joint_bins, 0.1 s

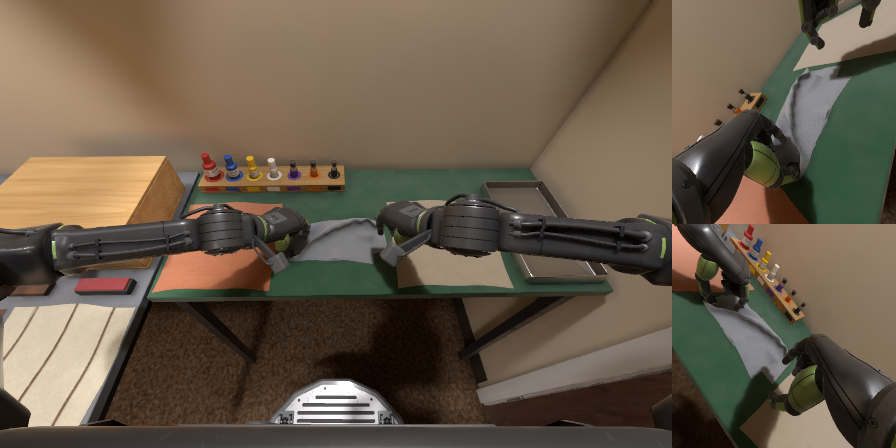R joints 73 53 -89 132 37 -66 64, 414 -111 76, 8 3 -100, 90 42 9, 33, tips 15 14 124, 15 79 125, 6 44 74, -10 40 66, -22 39 59. L joints 70 50 -95 119 33 -45 52, 447 91 19, 11 -9 -99, -79 60 -14, 25, tips 15 -19 124, 15 -75 126, 6 -44 74, -10 -40 66, -22 -39 60. Torso joints 383. Base. Head 0 52. Camera 97 0 545, 62 0 -79, 0 -100 0

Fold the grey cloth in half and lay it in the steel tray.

128 128 128 128 128 128 128 86 128 128 128 128 128 128 128 128 128 128 128 128 128 128 128 128 128 128 128 128 128 128 70 128 128 128 128 128 128 128 128 128 128 128 128 128 128 128 128 128 128 128 128 128
